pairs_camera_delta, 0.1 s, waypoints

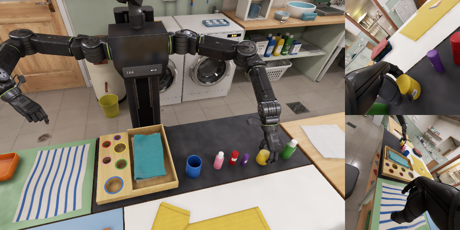R -528 19 758, -1 73 69, 93 26 -26, 33, tips 13 8 104, 13 70 105, 6 37 62, -8 34 55, -18 33 50. L 394 171 809, -2 73 69, -25 -67 70, 42, tips 13 -13 104, 20 -68 105, 5 -67 105, -8 -33 51, -18 -33 46. Base. Camera 715, 2 -73 -69

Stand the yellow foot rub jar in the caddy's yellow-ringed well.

R: position x=+0 y=+0 z=+0 rotation rx=+0.0 ry=-0.5 rz=-0.3 grip=-1 thumb thumb_x=+0 thumb_y=-1 thumb_z=+0 index index_x=+0 index_y=+1 index_z=+0 middle middle_x=+0 middle_y=+0 middle_z=+0 little little_x=+0 little_y=+0 little_z=+0 | L: position x=+1 y=-18 z=-17 rotation rx=+0.2 ry=+0.2 rz=-0.2 grip=-14 thumb thumb_x=+1 thumb_y=-15 thumb_z=-3 index index_x=+0 index_y=+7 index_z=-1 middle middle_x=+0 middle_y=+9 middle_z=-2 ring ring_x=+0 ring_y=+0 ring_z=-1 little little_x=+0 little_y=-1 little_z=-2 | base forward=+0 left=+0 turn_left=+0.0
